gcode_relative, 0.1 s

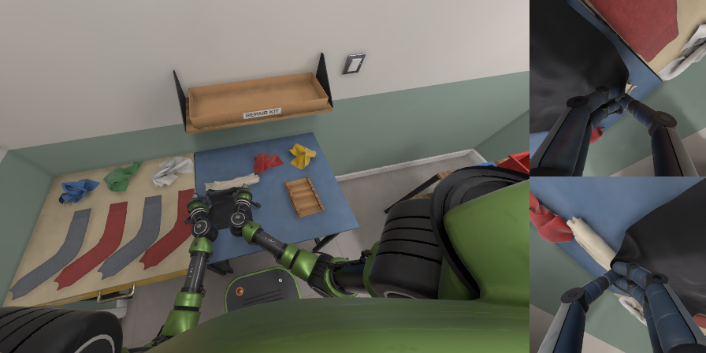R 533 -2 851, 68 6 -73, -63 57 -54, 0, tips 0 -7 145, 12 2 146, -12 3 147. L 534 170 851, 67 -7 -73, 64 56 53, 0, tips 0 9 145, 12 -2 146, -12 -2 147. Base. Camera 99 -15 1669, 51 -12 -85, -23 -97 0

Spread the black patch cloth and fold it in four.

T1 G91 G1 X-6.0 Y0.2 Z-2.0 A-0.1 B-0.7 C0.0 S0.3
T2 G91 G1 X-6.3 Y0.2 Z-2.2 A-0.1 B-0.8 C0.2 S0.5
